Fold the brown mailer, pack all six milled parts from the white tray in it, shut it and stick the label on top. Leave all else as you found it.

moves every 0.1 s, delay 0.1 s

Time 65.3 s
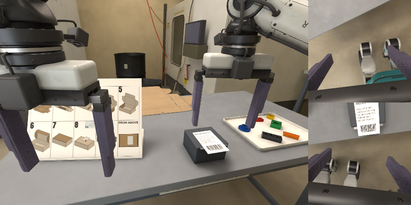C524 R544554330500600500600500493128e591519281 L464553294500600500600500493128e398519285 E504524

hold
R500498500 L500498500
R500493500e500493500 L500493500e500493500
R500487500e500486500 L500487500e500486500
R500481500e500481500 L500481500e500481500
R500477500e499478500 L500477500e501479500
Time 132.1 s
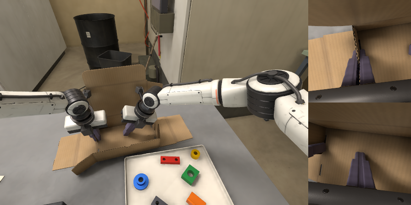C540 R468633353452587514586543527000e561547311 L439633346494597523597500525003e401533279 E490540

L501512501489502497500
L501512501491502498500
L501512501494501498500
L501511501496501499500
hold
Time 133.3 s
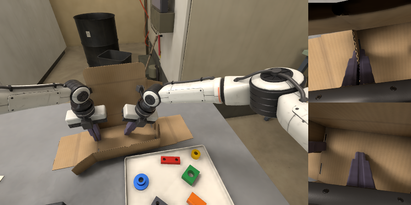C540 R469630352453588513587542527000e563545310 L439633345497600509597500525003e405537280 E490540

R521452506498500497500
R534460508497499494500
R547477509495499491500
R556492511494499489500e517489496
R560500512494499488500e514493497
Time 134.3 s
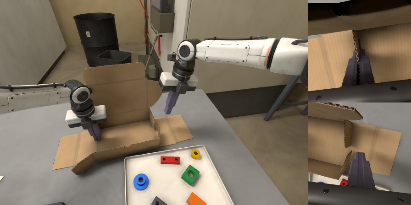C540 R517608360481598500595518526000e580529307 L439634345498600509597500525002e405537280 E490540

R546534510500500490500e505511500
R539537510501500491500
R529531508502500494500
R520522506502500496500
R509511503501500497500
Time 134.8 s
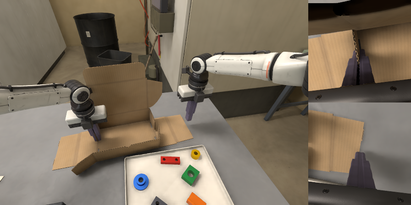C540 R540624365497600500596503526000e583535307 L439634345498600509597500525002e405537280 E490540

R502505502
hold
hold
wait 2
R499501502
hold
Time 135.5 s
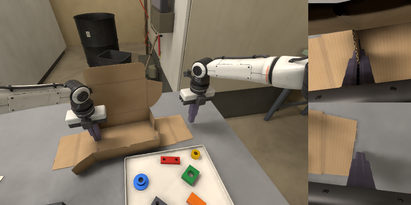C540 R543627365500600501597500526000e583536307 L439634345498600509597500525002e405537280 E490540

R499502502
hold
hold
hold
R506505500499500500540
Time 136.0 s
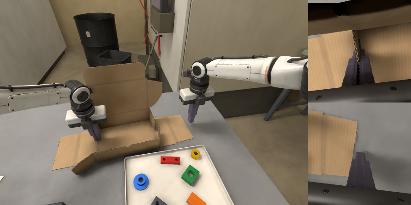C540 R542627366500600501597500526000e583536307 L439634345498600509597500525002e405537280 E490540

R513509498499500500540
R516512497500501500540
R514514497500501500540
R508515498500500500527
R501514500
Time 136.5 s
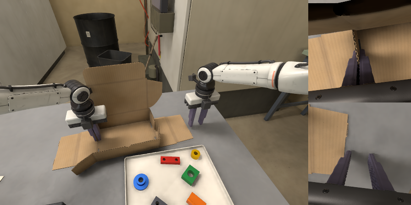C540 R549632364500600501597500525048e587538306 L439634346498600509597500525002e405537280 E490540

R494509499
R490504499499500500500
R492500499
R495498500
R495493500
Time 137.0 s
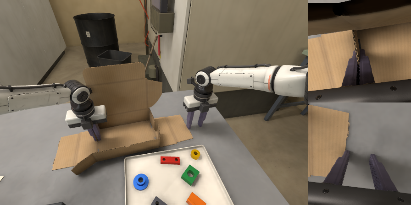C540 R547634364501600501597499525047e586540306 L439634345497600509597500525002e405537280 E490540

R494488500e499489500
R492485499e499487500
R490483499e501491499
R488485499499500504500e505495497
R486488498498500508500e506498498
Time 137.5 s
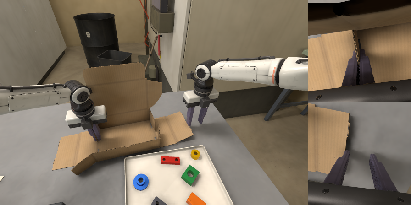C540 R546627363501600500597499526046e586535306 L439634346497600509597500525002e405537280 E490540

R480496496496500516500
R474503495494499523500
R468510493493499526500
R463513491492499526500
R469512493493500525500
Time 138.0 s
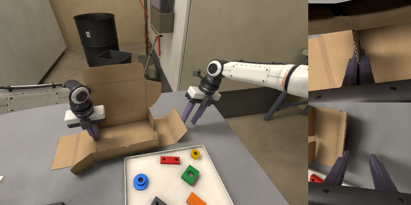C540 R536626361468594492591534524048e592541303 L438634346497600509597500525002e405537280 E490540

R474507495494500524500
R476502495494500525500
R476498495493500526500
R478497495493500525500
R479497495494500523500
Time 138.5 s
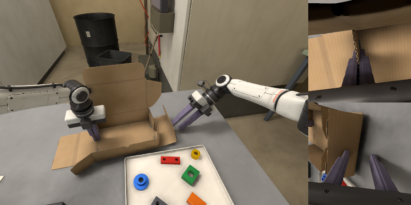C540 R523627357429568481566573517048e591557302 L438634346497600509597500525002e405537280 E490540

R479498495496500517500e485526498
R479498495497500510500
R480494495497499508500
R481489496498499507500e495508498
R483487496
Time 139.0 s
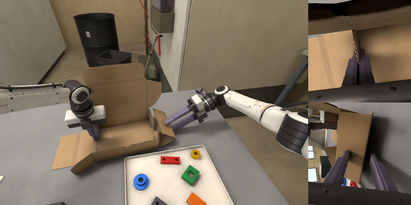C540 R514624355414546477545589512048e585568301 L438634346497600509597500525002e405537280 E490540

R485486497500500499500
R484485497501500495500
R481486496502500491500
R477491495503500486500
R477496495504500485500
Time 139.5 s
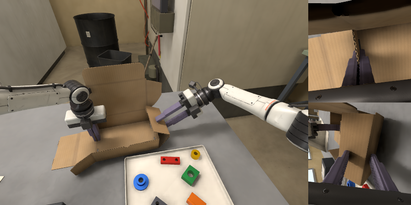C540 R505617352419554479552584514049e589565300 L438634346497600509597500525002e405537280 E490540

R485500497503499490500 L503511499
hold
R499502501
hold
R500502501500500499487
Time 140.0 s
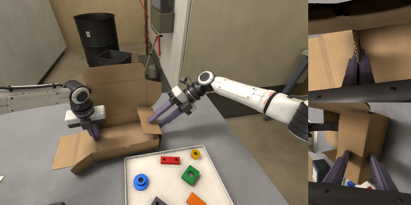C540 R499616351426564481562576517049e589560302 L438634346497600509597500525002e405537280 E490540

R502504501502500492500
R503507502504500484500
R501507500506501481500e496477507
R498506498507502482500e495477507
R498508496507502482500e493477506
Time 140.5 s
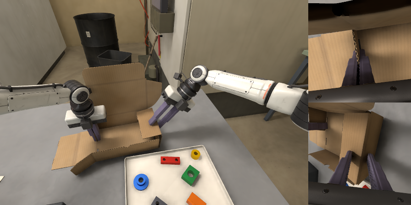C540 R500617351442580487578559521036e588554304 L439634346497600509597500525002e405537280 E490540

R497510496507501481500
R498511496507501481500
R499513496507501482500
R501513496507501483500
R502513496507501483500
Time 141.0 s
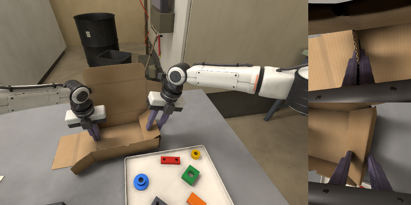C540 R499621348471596501593527525036e581543308 L439634346497600509597500525002e405537280 E490540

R503513497506500484500
R502513497505500487500
R502513497505500491500
R501514497505500493500e489497501
R501513499e492500501
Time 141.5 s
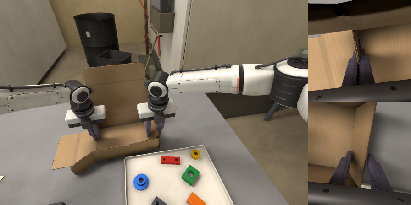C540 R499627346494599512597503526036e570539310 L439634346497600509597500525002e405537280 E490540

R501512500e496504501
R501509501e498503499
hold
hold
hold
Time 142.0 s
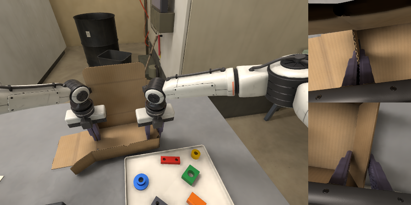C540 R499630346496599514597500526036e568539310 L439633346497600509597500525002e405537280 E490540

R505502503500501500473 L502510499499501500528
R508502503 L502509499
R507502503500501499500 L502508499
L500506498
L500503498
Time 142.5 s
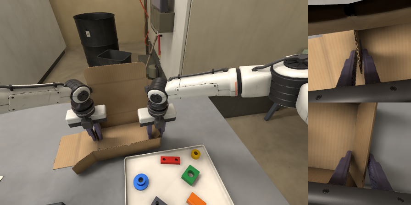C540 R501630346496599514597500524028e569539310 L439633345497600509597501524025e405537280 E490540

L503498499
L501484500e498488498
L499468501e496480496
R500500500500500500495 L500453500e494474493
L504446501500500499500e497472494
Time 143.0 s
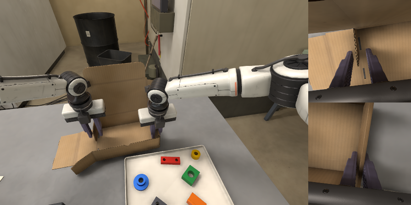C540 R502630346497599514597500524011e569539309 L439624345497600509597500524030e404532279 E490540

L521453507500500495500
L540470512501500491500
L554487517501500489500
L561498519502500488500e528511515
L563503519502500487500e530515515
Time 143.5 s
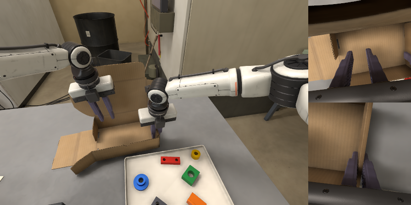C540 R502631346497599514597500524009e569539309 L458606351511599510596487524030e409526280 E490540

L563504520502500487500e533518514
L562505520503500487500e533519512
L557507518503500488500e532519509
L537515512502500491500e521520505
L517523506e511518502
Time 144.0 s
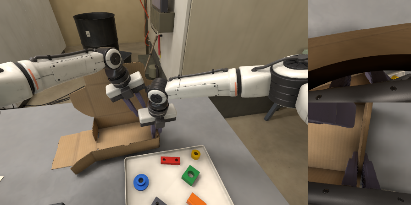C540 R501631346497599514597500524009e569539309 L490609360533594513591465523030e427535287 E490540

R499500500 L504518503e503509501
Le500502500
hold
L500500500
hold
hold
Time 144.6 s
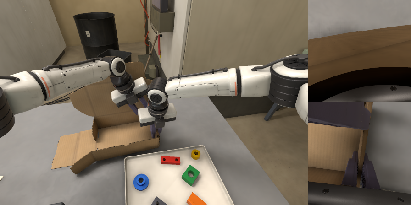C540 R501630346497599514597500524009e569539309 L492615361535593514590463523030e431540288 E490540

R501500499
R501499499
hold
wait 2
L501500501
L502501501
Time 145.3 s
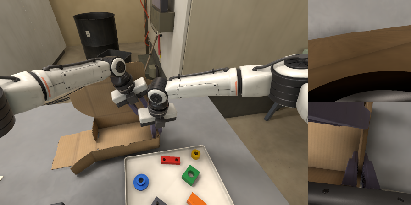C540 R502630346497599514597500524009e569538309 L492615361535593514590463523030e431540288 E490540

L502506500
L499512500
L498515500
L497521500500500500500
L497526500
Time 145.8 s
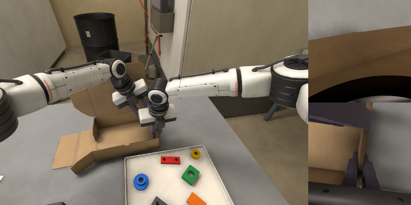C540 R502631346497599514597500524009e569539310 L493616362537592514589461522032e431541289 E490540

R499500500 L496530500
R499501500 L496533500
R499502500 L496535500
R499503500 L496536499
R499504500 L496537499
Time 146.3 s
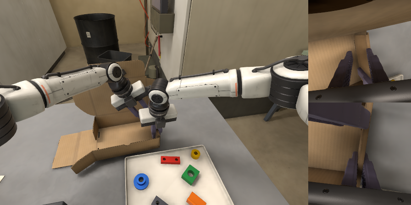C540 R502631347496599514597500524009e570540311 L493618363541590515587456521033e429544289 E490540

R499505500
R499506500
L497536499498499508507
R499507500
hold
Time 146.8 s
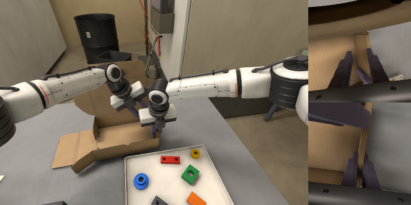C540 R502631347496599515597500524009e570540311 L492618363542589516587455521033e428545289 E490540

hold
hold
hold
hold
hold
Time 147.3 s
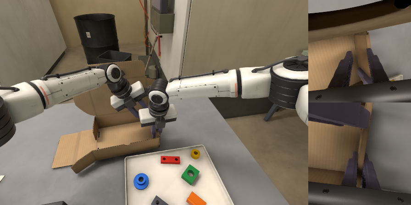C540 R502631347496599515597500524009e570540311 L492618363542589516587455521033e428545289 E490540

R499506500
hold
L497533499
L498524500
L499512500
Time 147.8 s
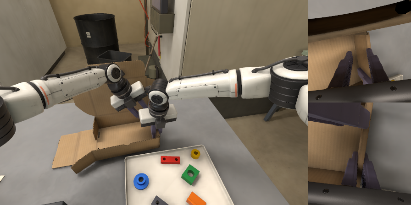C540 R502631347496599515597500524009e570540311 L492618363542590515587456521033e428545289 E490540

L500499500
L501488500499500505500e507484502
L502481501
L501481501
L500491500
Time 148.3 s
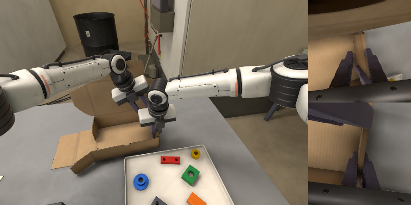C540 R501631346497599515597500524009e569539310 L493612362535593514590463522030e431539288 E490540

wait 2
L499501501
hold
R500505499499500500495 L500501500500500500470
R500505499499500500495
R500505499499500500495
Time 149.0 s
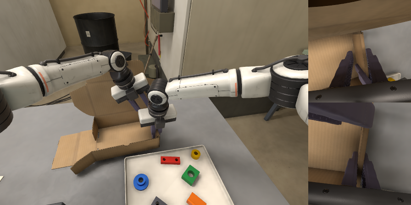C540 R502631346497599514597500524009e569539309 L493610361535593514590463522030e431538288 E490540

hold
hold
hold
hold
hold
L499499500500501500500
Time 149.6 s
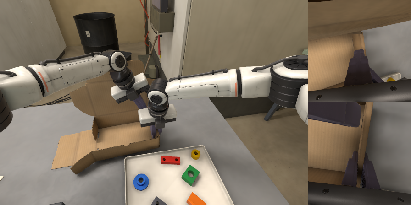C540 R502631346497599514597500524009e569539309 L493610361535593514590463522000e430538288 E490540

L498493495500505501500
R501506500 L495488488500510502500
R506507500 L491490477501518502500
R513508501499501500500 L487496469501526503500
R521508502 L486500465500530503500
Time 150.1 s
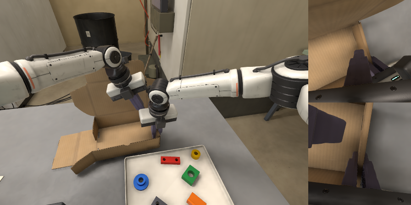C540 R503631346496599514597501524009e570539309 L490606354535593508594465503000e426535287 E490540

R528508503499502499500 L487500464500531502500e480497494
R534508504499503499500 L486501463499531501500e480499493
R536508503499503499500 L486500463499531500500e482499493
R537508504499503499500 L486500463499531499500
R536508503e522500493 L486500463499531497500
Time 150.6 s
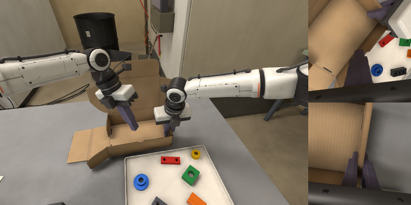C540 R516631348496599514598501520009e581538307 L482605334532594490580467450000e414534284 E490540

R532508503499502498500e517498494 L486500463499531496500
R525508502e513500495 L486504464499529495500
R518508501499502499500 L488519469499525495500
R513508500 L491532477499520496500
L496537488499511498500
